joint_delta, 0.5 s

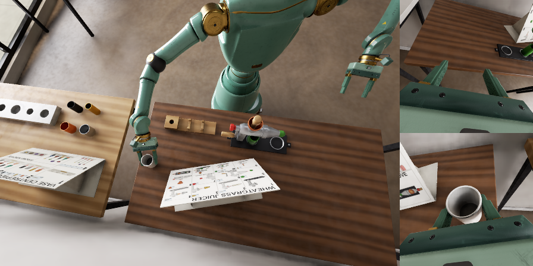R joints 30 68 -20 61 -93 35 -39, 574 -662 43, 82 -7 -57, -9 -100 -1, 57. L joints 15 105 -24 134 52 -21 -125, 470 322 168, 74 -35 -57, -43 -90 0, 80. Torso joints 297. Base. Camera 755 -393 949, -29 0 -96, 19 98 -5

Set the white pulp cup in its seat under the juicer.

R465535515548510484539490 L502500498500499501501500 B500500500
